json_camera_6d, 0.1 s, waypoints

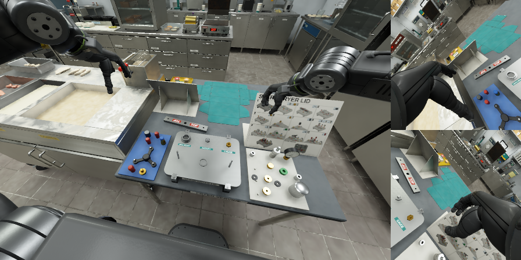R 266 -83 473, 0 66 75, -10 -75 65, 32, tips 13 17 105, 20 61 106, 5 63 105, -9 33 56, -18 33 50. L -243 -154 416, 0 65 76, -18 74 -64, 81, tips 13 11 103, 20 -89 104, 5 -90 105, -9 -34 56, -18 -33 50. Base. Camera 1438, 0 -65 -76
{"right": {"position": [0.266, -0.083, 0.473], "rotation": [-0.995, 0.076, -0.066, -0.101, -0.750, 0.654], "gripper": 0.032, "thumb": [0.013, 0.017, 0.105], "index": [0.020, 0.061, 0.106], "middle": [0.005, 0.063, 0.105], "ring": [-0.009, 0.033, 0.056], "little": [-0.018, 0.033, 0.050]}, "left": {"position": [-0.243, -0.154, 0.416], "rotation": [0.984, 0.133, -0.117, -0.177, 0.744, -0.644], "gripper": 0.081, "thumb": [0.013, 0.011, 0.103], "index": [0.020, -0.089, 0.104], "middle": [0.005, -0.090, 0.105], "ring": [-0.009, -0.034, 0.056], "little": [-0.018, -0.033, 0.050]}, "base": [0.000, 0.000, 0.000]}

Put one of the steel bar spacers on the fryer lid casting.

{"right": {"position": [0.275, -0.037, 0.520], "rotation": [-0.977, 0.162, -0.138, -0.213, -0.741, 0.637], "gripper": 0.022, "thumb": [0.013, 0.025, 0.104], "index": [0.020, 0.055, 0.105], "middle": [0.005, 0.057, 0.104], "ring": [-0.009, 0.033, 0.056], "little": [-0.018, 0.033, 0.050]}, "left": {"position": [-0.243, -0.154, 0.416], "rotation": [0.984, 0.134, -0.116, -0.177, 0.744, -0.644], "gripper": 0.081, "thumb": [0.013, 0.010, 0.103], "index": [0.020, -0.089, 0.104], "middle": [0.006, -0.090, 0.105], "ring": [-0.009, -0.034, 0.056], "little": [-0.018, -0.033, 0.050]}, "base": [0.001, -0.001, 0.001]}
